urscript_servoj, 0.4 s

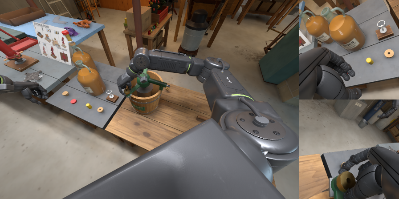R joints 68 44 -71 110 86 -62 -16, 472 -66 270, -1 0 -100, 25 97 0, 8, tips 0 24 105, 26 51 106, 5 38 58, -9 35 52, -18 34 47. L joints 109 58 -114 90 99 -59 5, 561 299 313, -22 8 -97, -88 42 23, 23, tips 13 -21 105, 18 -56 106, 4 -57 106, -11 -57 103, -23 -59 92. Torso joints 753. Base. Camera 118 -30 691, 50 -25 -83, -44 -90 0
servoj([1.1946, 0.7760, -1.2454, 1.9115, 1.5095, -1.0819, -0.2756]) # right
rq_move(229) # right
set_thumb([0.000, 0.024, 0.105]) # right
set_index([0.026, 0.051, 0.106]) # right
set_middle([0.005, 0.038, 0.058]) # right
set_ring([-0.009, 0.035, 0.052]) # right
set_little([-0.018, 0.034, 0.047]) # right
servoj([1.8973, 1.0063, -1.9848, 1.5702, 1.7342, -1.0213, 0.0846]) # left
rq_move(183) # left
set_thumb([0.013, -0.021, 0.105]) # left
set_index([0.018, -0.056, 0.106]) # left
set_middle([0.004, -0.057, 0.106]) # left
set_ring([-0.011, -0.057, 0.103]) # left
set_little([-0.023, -0.059, 0.092]) # left
set_torso([0.753])
set_base([0.000, 0.000, 0.0000])

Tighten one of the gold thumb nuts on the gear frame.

servoj([1.1948, 0.7767, -1.2449, 1.9124, 1.5101, -1.0819, -0.2756]) # right
rq_move(255) # right
set_thumb([0.012, 0.032, 0.103]) # right
set_index([0.017, 0.041, 0.102]) # right
set_middle([0.005, 0.038, 0.057]) # right
servoj([1.8980, 1.0073, -1.9850, 1.5721, 1.7333, -1.0214, 0.0859]) # left
set_thumb([0.013, -0.022, 0.105]) # left
set_middle([0.003, -0.057, 0.106]) # left
set_ring([-0.011, -0.058, 0.103]) # left
set_little([-0.024, -0.058, 0.092]) # left
set_base([0.000, 0.000, 0.0002])
